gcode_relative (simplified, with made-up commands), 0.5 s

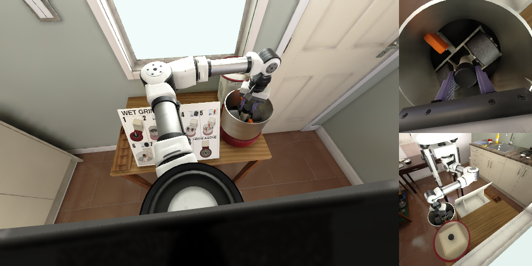R 647 -282 952, -1 0 -100, 50 87 0, 41. Base. Head -6 58. Camera 238 -8 1431, 52 -6 -85, -11 -99 0

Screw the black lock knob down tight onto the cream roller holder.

G91 G1 X0.3 Y-0.2 Z-0.1 A0.0 B-0.1 C-35.6 S1.4
